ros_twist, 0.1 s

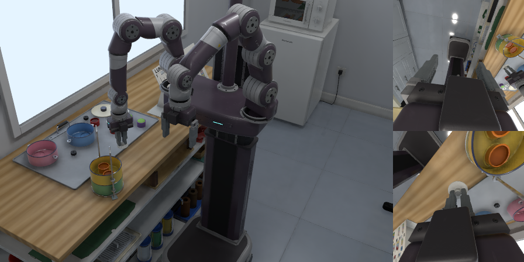R 279 -312 144, -1 0 -100, 87 -49 -1, 15. L 410 58 387, 0 0 -100, 0 -100 0, 94. Base. Camera 1352 652 1174, -72 -41 -56, -51 86 4

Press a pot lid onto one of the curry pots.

right_twist: {linear: {x: 0.212, y: 0.066, z: 0.006}, angular: {x: 0.02, y: 0.01, z: -0.24}}
right_gripper: {position: 0.000}
left_twist: {linear: {x: 0.001, y: 0.003, z: 0.000}, angular: {x: 0.00, y: 0.00, z: 0.00}}
left_gripper: {position: 0.094}
cmd_vel: {linear: {x: 0.000, y: 0.000}, angular: {z: 0.00}}
